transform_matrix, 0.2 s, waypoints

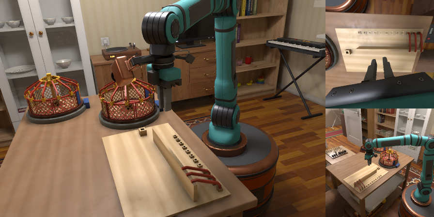R 719 -18 196, 0 -1 -100, 47 88 -1, 18. Base. Camera 1317 313 489, -80 -45 -40, -47 88 -6
matrix: -0.884 0.467 -0.001 0.719 0.467 0.884 -0.006 -0.018 -0.002 -0.006 -1.000 0.196; gripper: 0.018
base: 0.000 0.000 0.000

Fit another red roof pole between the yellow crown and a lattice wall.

matrix: -0.821 0.571 0.000 0.754 0.571 0.821 0.004 0.055 0.002 0.004 -1.000 0.186
